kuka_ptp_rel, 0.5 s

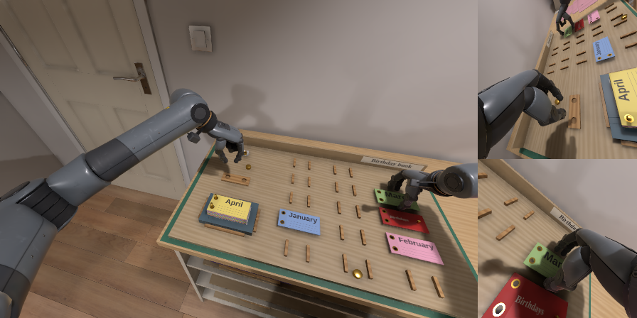R joints 88 100 -122 90 -83 20 -160, 534 -493 36, -1 1 -100, 97 -23 -1, 64, tips 17 7 124, 27 87 125, 6 87 125, -13 40 67. L joints 55 43 -43 97 83 -70 -21, 602 43 122, 0 0 -100, -28 96 0, 7, tips 17 -29 123, 25 -63 125, 6 -44 75, -13 -40 67. Torso joints 619. Base. Camera 133 3 559, 73 2 -68, 3 -100 0

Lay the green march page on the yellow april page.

R: PTP_REL {A1 -0.99, A2 -0.83, A3 -0.14, A4 -0.61, A5 0.30, A6 -1.11, A7 0.04}
R: GRIP(61.4)
R: SET_thumb({thumb_x -0.1, thumb_y 2.0, thumb_z 0.0})
R: SET_index({index_x 0.3, index_y -2.3, index_z 0.0})
R: SET_middle({middle_x 0.0, middle_y -3.1, middle_z -0.1})
L: PTP_REL {A1 0.04, A2 -0.05, A3 -0.02, A4 -0.10, A5 0.01, A6 0.00, A7 -0.03}
L: GRIP(7.6)
